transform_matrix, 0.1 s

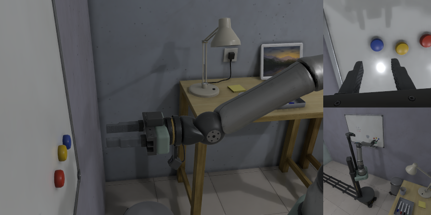R 425 517 442, 64 77 0, -77 64 0, 45. Base. Camera -45 881 824, 59 -66 -47, -74 -67 1
matrix: 0.004 -0.772 0.635 0.425 0.002 0.635 0.772 0.517 -1.000 -0.002 0.004 0.442; gripper: 0.045
base: 0.000 0.000 0.000

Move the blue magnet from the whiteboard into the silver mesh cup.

matrix: 0.003 -0.772 0.635 0.429 0.002 0.635 0.772 0.521 -1.000 -0.001 0.003 0.440
